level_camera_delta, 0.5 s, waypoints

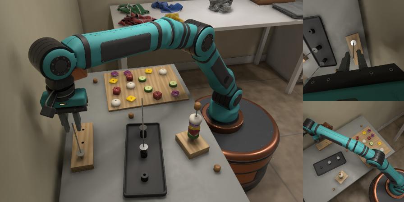R -232 491 492, 0 100 0, -99 0 -14, 22. Camera 660, 0 63 78, 100 0 0

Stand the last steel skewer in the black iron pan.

R501515500500500500478
